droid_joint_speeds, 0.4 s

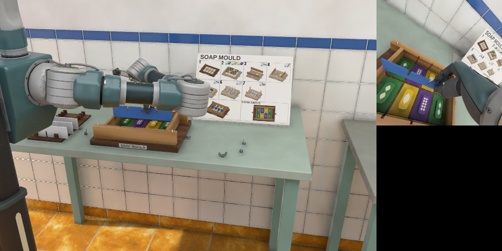R joints 75 57 -82 122 -132 68 -116, 521 -120 113, 2 7 -100, 99 14 3, 0, tips 15 39 124, 25 52 126, 7 55 125, -10 43 56, -22 42 51. Torso joints 703. Base. Camera -636 -881 669, 81 41 -42, 45 -89 -1

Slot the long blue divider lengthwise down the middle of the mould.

[-0.02, 0.00, -0.01, 0.00, -0.03, -0.02, 0.01, 1.00, 0.000, 0.000, 0.000, 0.000, 0.000, 0.000, 0.000, 0.000, 0.000, 0.000, 0.000, 0.000, 0.000, 0.000, 0.000, 0.000, 0.000, 0.000, 0.000]
